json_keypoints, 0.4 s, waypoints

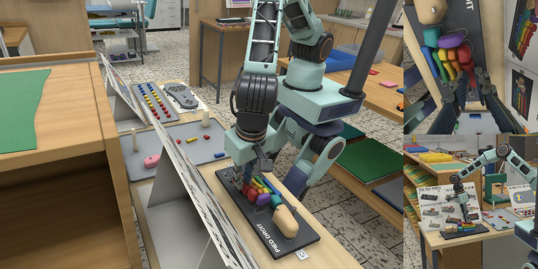R 460 296 929, -15 -19 -97, 98 9 -17, 16. Base. Camera 764 697 1389, -34 -76 -55, -92 39 3
{"arm": {"points": [477.7, 318.7, 1045.7, 441.8, 294.5, 932.3, 477.5, 297.6, 926.2]}, "base": [0.0, 0.0, 0.000]}

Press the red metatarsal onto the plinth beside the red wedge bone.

{"arm": {"points": [477.6, 318.6, 1046.3, 434.4, 293.8, 934.2, 484.9, 298.2, 925.5]}, "base": [0.1, 0.1, 0.000]}
